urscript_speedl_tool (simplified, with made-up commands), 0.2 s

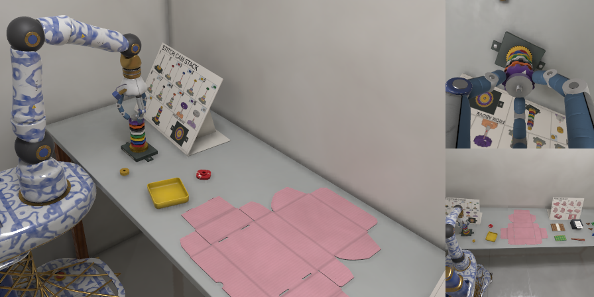R -286 791 1437, 0 100 -1, -55 0 83, 42, tips 0 -30 146, 24 14 147, -25 14 146. Base. Camera 1719, 1 54 84, 100 -2 0

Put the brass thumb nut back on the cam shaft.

speedl(in_tool([0.000, 0.000, -0.016, 0.00, 0.00, 0.00]), a=5)
rq_move(175)
set_thumb([0.000, 0.005, 0.005])
set_index([-0.002, -0.005, 0.000])
set_middle([0.005, -0.002, 0.000])
set_base([0.000, 0.000, 0.00])
